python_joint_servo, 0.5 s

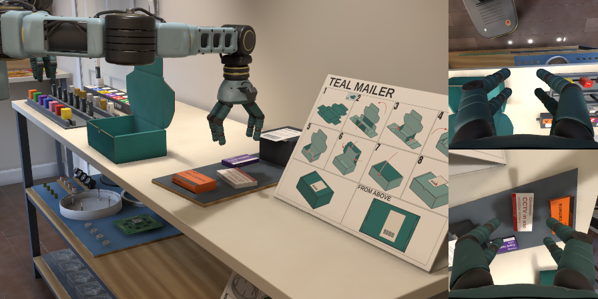R joints 88 71 -92 81 -90 86 30, 492 -459 941, 0 0 -100, -94 34 0, 71, tips 18 -44 131, 19 44 131, -19 43 131, -19 -43 131. L joints 71 62 -58 130 -87 107 141, 363 214 1025, 0 0 -100, 26 97 0, 39, tips 18 28 131, 19 -28 131, -19 -27 131, -19 28 131. Torso joints 701. Base. Camera -415 -1352 1275, 67 69 -28, 72 -70 -1
right.servo_j([1.537, 1.240, -1.608, 1.421, -1.571, 1.498, 0.531])
right.gripper.move(0.071)
right.move_thumb(0.018, -0.044, 0.131)
right.move_index(0.019, 0.044, 0.131)
right.move_middle(-0.019, 0.043, 0.131)
right.move_ring(-0.019, -0.043, 0.131)
left.servo_j([1.236, 1.089, -1.006, 2.272, -1.521, 1.870, 2.457])
left.gripper.move(0.039)
left.move_thumb(0.018, 0.028, 0.131)
left.move_index(0.019, -0.028, 0.131)
left.move_middle(-0.019, -0.027, 0.131)
left.move_ring(-0.019, 0.028, 0.131)
torso.move(0.701)
base.move(0.000, 0.000, 0.000)

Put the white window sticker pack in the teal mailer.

right.servo_j([1.452, 1.218, -1.636, 1.390, -1.580, 1.387, 0.526])
right.gripper.move(0.073)
right.move_middle(-0.019, 0.044, 0.131)
right.move_ring(-0.019, -0.044, 0.131)
left.servo_j([1.236, 1.087, -1.007, 2.270, -1.522, 1.870, 2.456])
left.gripper.move(0.040)
left.move_thumb(0.018, 0.027, 0.131)
left.move_index(0.019, -0.027, 0.132)
